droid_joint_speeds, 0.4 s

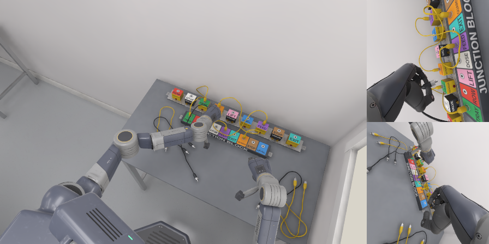R joints 61 54 -52 103 59 -84 -27, 523 -292 227, 23 -14 -96, 76 64 9, 11, tips 17 29 106, 18 65 108, 6 43 74, -10 40 66, -21 39 59. L joints -3 73 -84 43 15 -51 11, 752 18 150, 55 57 -61, -73 69 0, 2, tips 19 -35 105, 19 -57 107, 6 -45 62, -10 -43 56, -22 -42 51. Torso joints 641. Base. Camera 116 -199 1236, 42 24 -87, 45 -89 -3

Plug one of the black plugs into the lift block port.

[0.00, 0.00, 0.00, 0.00, 0.00, 0.00, 0.00, 0.89, 0.000, 0.000, 0.000, 0.000, 0.000, 0.000, 0.000, 0.000, 0.000, 0.000, 0.000, 0.000, 0.000, 0.000, 0.000, 0.11, -0.25, -0.26, -0.02, -0.73, 0.47, 0.32, 1.00, -0.004, 0.029, 0.022, -0.005, -0.023, 0.018, 0.000, 0.000, 0.000, 0.001, -0.002, -0.002, -0.002, 0.000, -0.003, 0.000, 0.000, 0.000, 0.000]
